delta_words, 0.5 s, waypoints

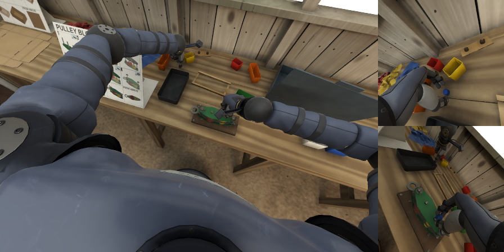R 160 537 303, 0 100 0, -18 0 98, 9, tips 15 34 125, 24 56 126, 6 59 125, -10 43 56, -22 42 51. L -53 601 672, 0 100 0, 18 0 -98, 28, tips 15 -25 124, 24 -68 125, 6 -68 125, -10 -40 66, -21 -39 60. Base. Head 20 66. Camera 1483, 0 91 41, 100 0 0

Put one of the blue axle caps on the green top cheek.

R down 18 close 9t502516495i499493497m500492497r500499500l500500500 L down 15 tipaway 0t500500500r500500500l500500500
